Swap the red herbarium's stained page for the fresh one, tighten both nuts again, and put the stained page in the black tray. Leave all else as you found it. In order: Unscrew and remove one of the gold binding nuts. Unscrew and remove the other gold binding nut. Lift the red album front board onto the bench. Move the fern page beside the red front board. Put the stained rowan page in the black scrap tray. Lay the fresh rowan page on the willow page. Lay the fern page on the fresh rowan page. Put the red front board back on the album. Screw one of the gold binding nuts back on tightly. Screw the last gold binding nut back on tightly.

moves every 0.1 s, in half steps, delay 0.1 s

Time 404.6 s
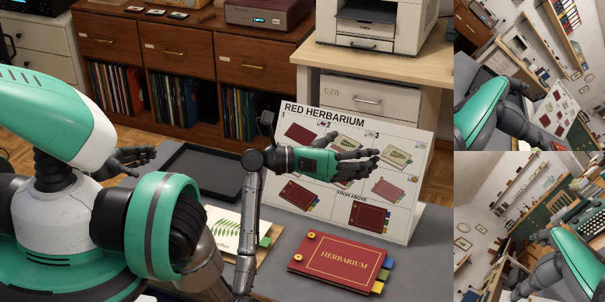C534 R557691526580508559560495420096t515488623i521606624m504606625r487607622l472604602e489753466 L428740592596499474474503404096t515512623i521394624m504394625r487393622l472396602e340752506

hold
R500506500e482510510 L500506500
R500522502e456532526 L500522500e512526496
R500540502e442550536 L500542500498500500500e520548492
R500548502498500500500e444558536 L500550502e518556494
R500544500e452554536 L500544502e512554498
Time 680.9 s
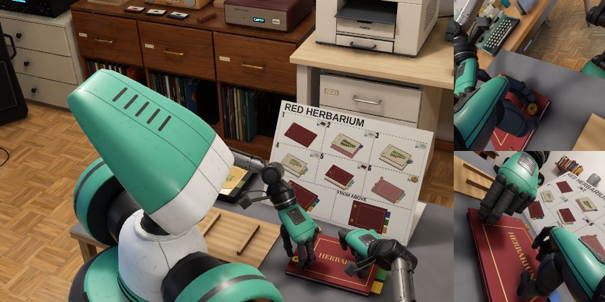C534 R559779528487594531466466588030t516516607i516578608m506544575r490540566l478539560e558728413 L526776531499600501431499572030t515475624i524431625m506429625r490459561l478460555e436702575

L498500496498422500500m500501500r500501505l501501504
L498500496500424500500r500500502l501501503
L500500498500422500500r500500502l500500502
L502500498500416500500l500500501
L502500500500410500500
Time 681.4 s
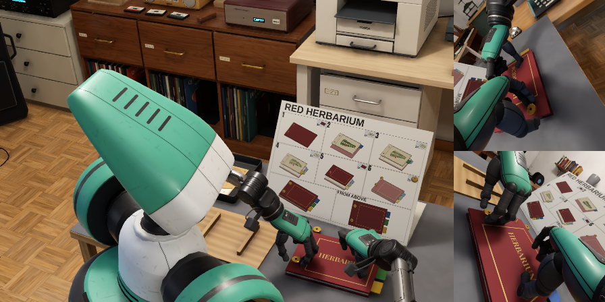C534 R559779528487594531466466588030t516516607i516578608m506544575r490540566l478539560e558728413 L526776531499600500401499511029t515475624i524431625m506430625r490460566l478461559e432703575

Rt500498499 L504500500502402500500
L504500500502392500500
L504500500502384500500e596538482
L502500500502382500500
L502500500502406502500
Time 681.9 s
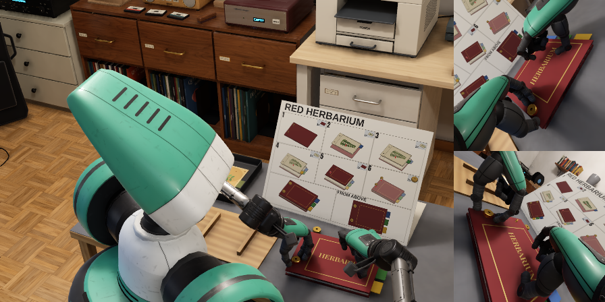C534 R559779528487594531466466588030t516516607i516578608m506544575r490540566l478539560e557728413 L527775531501600499434500425030t515475624i524431625m506430625r490460566l478461560e448713571

L500502498502450502500
hold
hold
Rt501498500
L500500500500502502500t500495500i500505500m500506500
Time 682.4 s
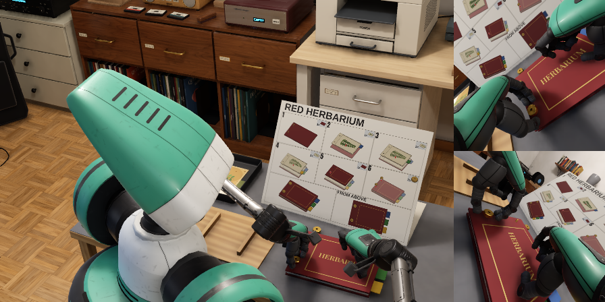C534 R559779528487594531466466588030t516516607i516578608m506544575r490540566l478539560e557728413 L526776530501600500451500413030t515475624i524431625m506430625r490460566l478461560e454716569

L500500502500506502500i500509500m500510500
L500500502500508502500i500505500m500505500
L500500502500510500500t500496500i500505500m500505500
L500500500500510500500t500496500
L500500500500510500500t500501500i500501500m500501500
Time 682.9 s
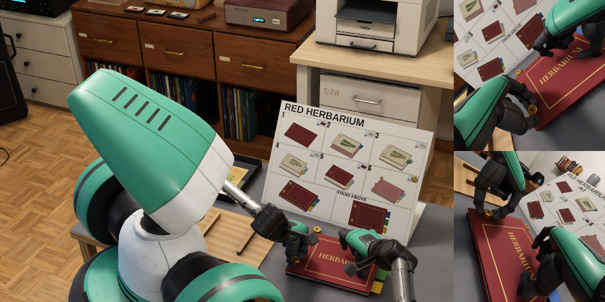C534 R559779528487594531466466588030t516516607i516578608m506544575r490540566l478539560e557728413 L526776531500600500446500416016t515470625i524439626m506439626r490460566l478461560e453715570

L500502500500532500500t500493498i499503499m500503498r500500499l500500499e472482512
L500502500498572500500t501486495i498507497m500506496r500500497l501500497
L498500500498602500500t501483495i498508497m500507497
L498500500500614500500t501483494i499509497m500507497r500500497l501499497e408460518
L498500500500610498500t501483494m500508497r500500497l501499497
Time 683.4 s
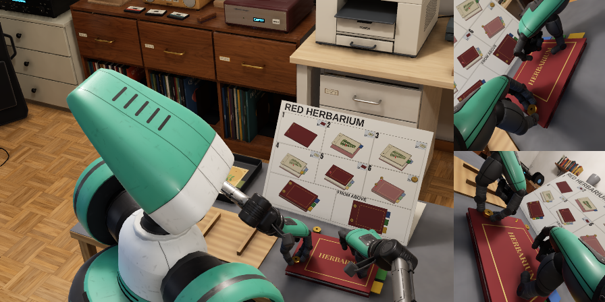C534 R559779528487594531466466588030t516516607i516578608m506544575r490540566l478539560e557728413 L526776531499600500406499465014t516468624i524439625m506439625r490460563l479461557e438708574

L498500500498598498500e452460506
L498500500498590500500i498510497r500500497l500500498
Rt500497500 L500500502498582500500
L500500502498576500500r500499497l500500498
Rt500497499 L500500502498574500500
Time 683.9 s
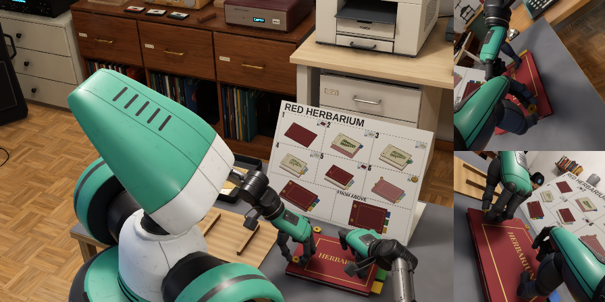C534 R559779528487594531466466588030t516516607i516578608m506544575r490540566l478539560e557728413 L526776531499600501409499542013t516467623i524438625m506439625r490460559l479460553e432700575

L502500502500578500500
L502500502500582500500t500485495r500499498l500499499
L500500502498586500500
L500500502498598502500
L500500502500610502500
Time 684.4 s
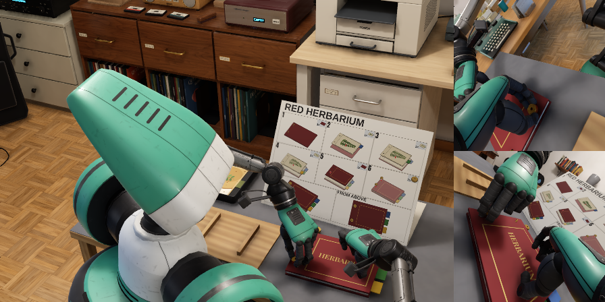C534 R559779528487594531466466588030t516516607i516578608m506544575r490540566l478539560e557728413 L526776531500600501461500592013t515467623i524438625m506439625r490459557l478459552e443704574

L502500500500616502500i498511496r500498499l500499499e598514478
L500500500500616502500
L500500502500616502500e600500464
L502500502500608502500
L502498500502570502500
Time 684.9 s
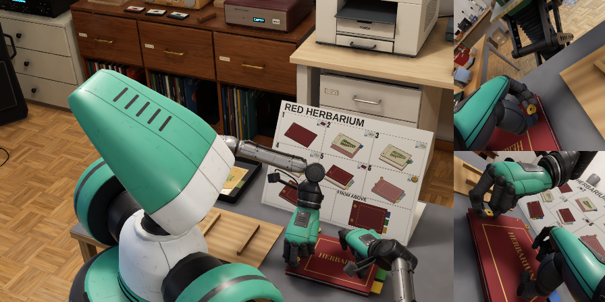C534 R559779528487594531466466588030t516516607i516578608m506544575r490540566l478539560e558728413 L526776531500600499558500582013t514467624i524440625m506439625r490457556l478458551e466706566

Rt500496500 L500498500
L500498502500504500500
Lt503484495i498509497
Rt500496499
Lt502488496i498507498m500507497
L500500500500496500500t500496499i500502499m500502499
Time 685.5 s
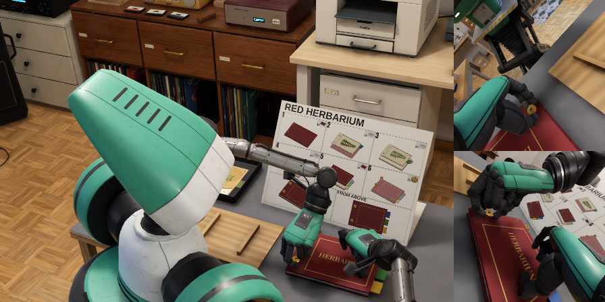C534 R559779528487594531466466588030t516516607i516578608m506544575r490540566l478539560e557728413 L526776531500600500567500574014t515468624i524439625m506439625r490457556l478458551e469706565

L500500500500484500500t500501500i501500500m500499500
L500500500500446500500t500501500i500499500m500499500e460498520
Rt500495499 L500500500500408500500t500501500i500498500m500498500
L498500502500386500500t500502500i500497500m500498500e406494538
L500500500500382500500t500505500i500494500m500494500r500501501l500501501
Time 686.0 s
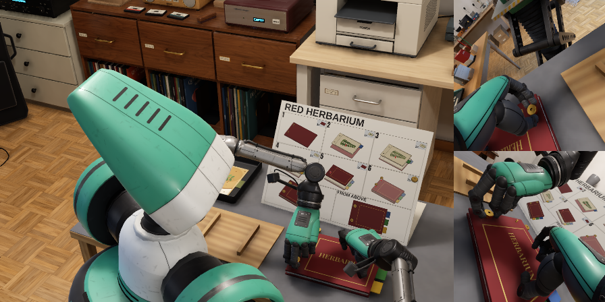C534 R559779528487594531466466588030t516515607i516578608m506544575r490540566l478539560e557728413 L526776531500600501519500598019t514470624i525437625m506436625r490457556l478458551e457706570

L500500500500380498500t501505500i499494500m500493500r500501502
L500500500498382498500m500494500r500502506l501502505e404482518
L500500500498396498500m500496500r500501504l501501504
L502500498498410498500r500503504l501501506
Rt501495499 L502500496498416498500m500501500r500501505
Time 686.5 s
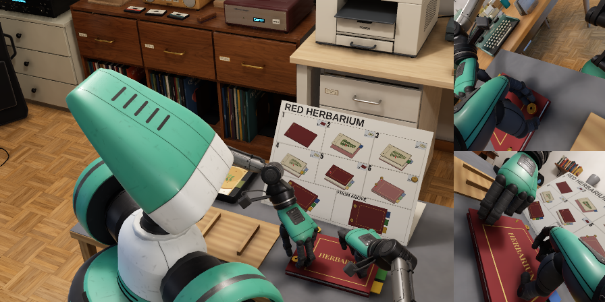C534 R559779528487594531466466588031t515515607i516578608m506544575r490540566l478539560e557728413 L526776531499600501431499573030t515475624i524431625m506428625r490459561l479460556e436702575

L500500496498420498500l500501504
L500500498500424500500r500499503l500500502
Rt501494499 L500500498500424500500m500501500
L502500498500418500500
L502500498500410500500
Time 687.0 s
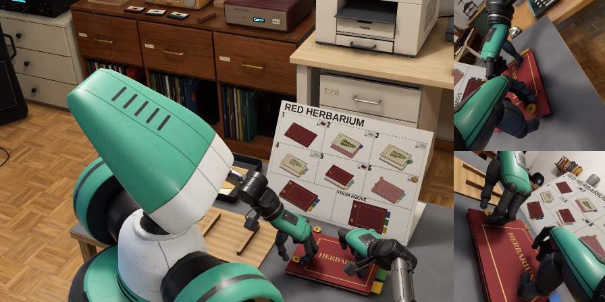C534 R559778528487594531466466588031t516515608i516578608m506544575r490540566l478539560e557728413 L526776531499600500401499511030t515475624i524431625m506430625r490460566l479461560e432703575

L504500500500400500500
L504500500502390500500e572534492
Rt501494499 L504500500502384500500
L504500500502382502500
L502500500502406502500e590534472
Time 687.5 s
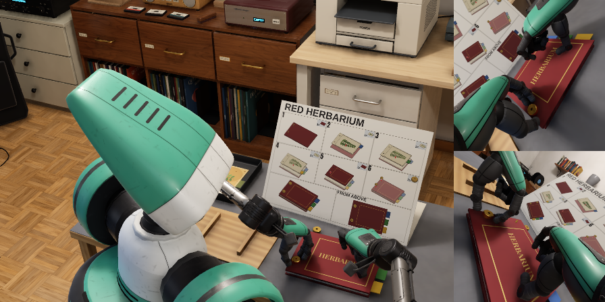C534 R559778528487594531466466588031t516514608i516578608m506544575r490540566l478539560e557728413 L526776531501600499434500425030t515475624i524431625m506430625r490460566l479461560e448712571

L500500498502452502500
Rt501493499 L500500500502486502500
hold
hold
L502500500500504502500t500496500i500504500m500505500
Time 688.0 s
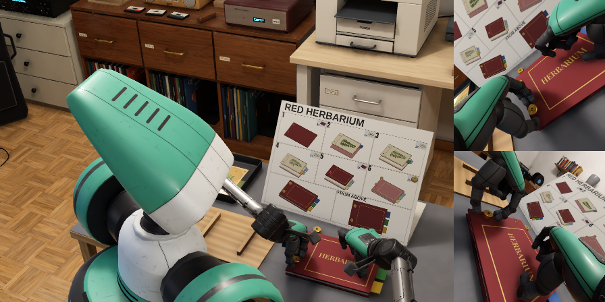C534 R559778528487594531466466588032t516514608i516578608m506544575r490540566l478539560e557728413 L526776531500600500451500413030t515475624i524431625m506430625r490460566l479461560e455714569

L502500500500508502500t500490500i500510500m500510500
L500500500500510500500t501497500i500501500m500501500
L500500502500510500500t500501500i500501500m500501500
L500500500500510500500t500502500m500504500
L502500500500516500500t500493499i499505499m500505499l500500499
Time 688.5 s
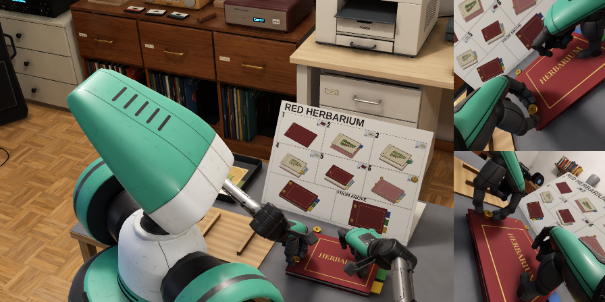C534 R559778528487594531466466588032t516514608i516578608m506544575r490540566l478539560e557728413 L526776531500600500445500417021t515472624i524436625m507436625r490460566l479461560e453713570

L502502500500550500500t501485496i499508498m499507497r500500497l500500497
L500502500500588500500t500497500i500504500m499500500r500500501l501500500
L498500500500610500500t500497499i500501500m500502500r500500501e406458522
L498500500498614500500t501490497i499504498m500506498r499500499l500500499
L500500500498606500500t501482494i498509497m500510496l500500497e438460508
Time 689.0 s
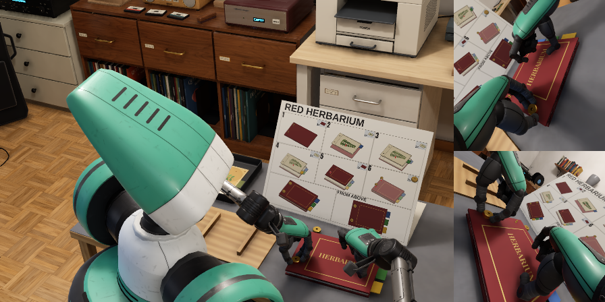C534 R559778528487594531466466588032t516514608i516578608m506544575r490540566l478539560e558728413 L526776531499600501403499474015t516468624i524437625m506439625r490460565l479461559e436706574

L500500500498594498500r500500497
L500500500498584498500m500510496r500500497l501499498e486466502
L500500500498578500500l501499498
L502500502498574500500t500485495i499510497r500500497l501499498
L502500502498572500500l500500498
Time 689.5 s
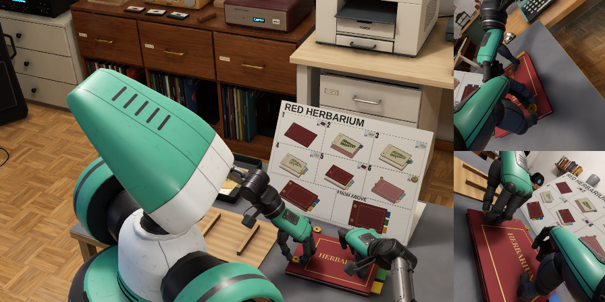C534 R559778528487594531466466588032t516514608i516578608m506544575r490540566l478539560e557728413 L526776531499600501412499547013t516467623i523437625m506439625r490460561l479460555e433699575

L502500502500576500500r500499497l500500498e526522498
L500500500500582500500
Rt501493499 L500500500498592500500r500499498l500499498
L500500500498604502500
L500500500500612502500r500499498
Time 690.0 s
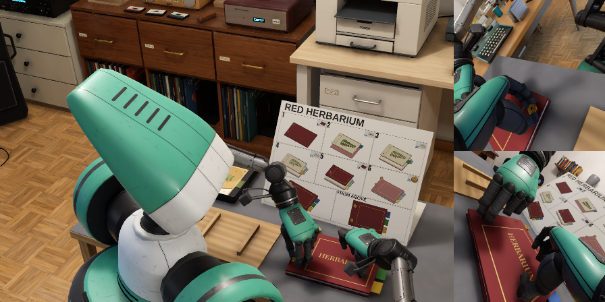C534 R559778528487594531466466588032t516514608i516578608m506544575r490540566l478539560e557728413 L526776531500600500469500595013t515467623i524438625m506439625r490459557l478459552e444705574

L500500500500614502500
L500500502500616502500e600508468
L500500502500616502500i499508497r499499499
L500500502502594502500
L500500502502552502500
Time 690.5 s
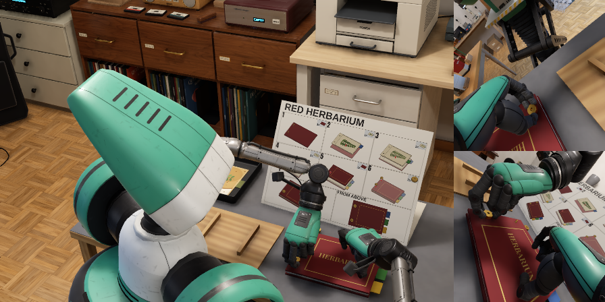C534 R559778528487594531466466588032t516514608i516578608m506544575r490540566l478539560e558728413 L527776531500600499561500579013t514467624i524439625m506439625r490458556l478459551e467708565

hold
hold
L500500500500500500500
hold
hold
